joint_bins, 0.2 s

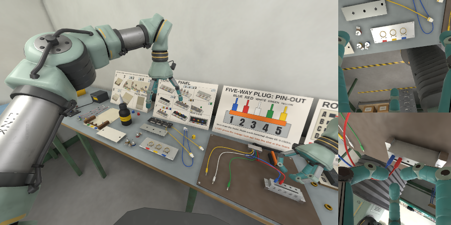R joints 103 71 -114 79 -83 116 -75, 396 -414 79, -29 60 -75, -79 -59 -17, 21, tips 0 -19 132, 16 9 132, -16 9 133. L joints 122 9 -107 54 -101 124 -90, 577 81 295, 0 0 -100, 0 -100 0, 142, tips 0 82 147, 71 -41 147, -71 -41 147. Torso joints 269. Base. Camera 115 5 518, 84 8 -54, 9 -100 0

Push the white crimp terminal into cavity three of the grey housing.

143 128 133 152 125 122 212 38 128 128 128 128 128 128 128 128 128 128 128 128 128 128 128 128 255 128 128 128 128 128 128 128 128 128 128 128 128 128
